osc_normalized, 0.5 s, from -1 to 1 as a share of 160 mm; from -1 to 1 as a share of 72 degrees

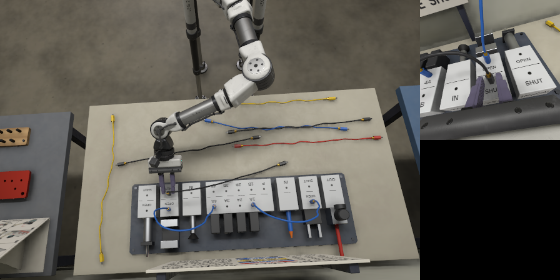R 903 -250 76, 82 -1 -57, -1 -100 0, 24. Base. Camera 1089 -66 1110, -33 -3 -94, 5 100 -4

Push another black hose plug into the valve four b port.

[-0.443, 0.136, 0.271, 0.002, 0.064, -0.051, 0.57, 0.000, 0.000, 0.000]
